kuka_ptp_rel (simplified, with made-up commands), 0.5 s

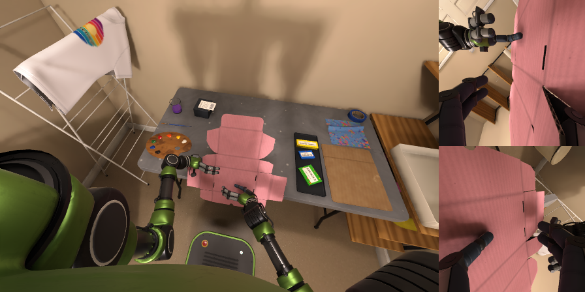R joints -34 -24 102 -30 -36 -42, 405 15 801, 50 74 -44, -56 67 49, 74, tips 0 -40 145, 12 51 146, -12 51 146. L joints 17 -4 87 61 -68 -149, 477 108 877, 5 -99 -11, 78 11 -61, 79, tips 0 49 145, 12 -47 147, -12 -47 147. Torso joints 656. Base. Camera 95 14 1650, 55 12 -83, 21 -98 0

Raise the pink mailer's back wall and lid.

R: PTP_REL {A1 0.09, A2 -0.02, A3 0.00, A4 0.10, A5 0.07, A6 -0.12}
R: GRIP(112.5)
R: SET_thumb({thumb_x 0.0, thumb_y -7.3, thumb_z -4.4})
L: PTP_REL {A1 0.02, A2 -1.47, A3 -2.42, A4 0.97, A5 3.41, A6 -4.12}
L: GRIP(76.7)
L: SET_thumb({thumb_x 0.0, thumb_y -0.7, thumb_z 0.9})
